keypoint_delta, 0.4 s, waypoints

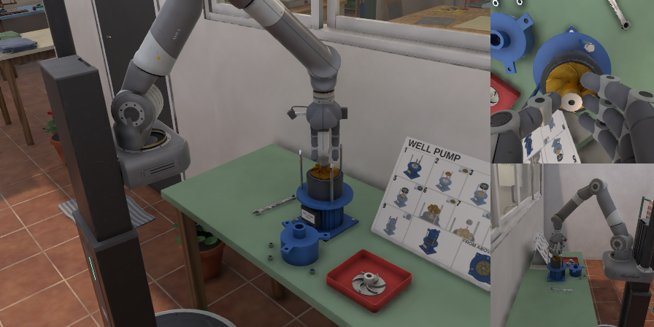R 182 660 1306, 1 100 0, 18 0 98, 25, tips 0 -26 176, 30 19 178, 0 23 178, -30 21 178. Camera 891, -4 45 89, 100 8 0

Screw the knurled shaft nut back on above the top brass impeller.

R500501499486499527511499476t500510497i500498499m500496498r500499499
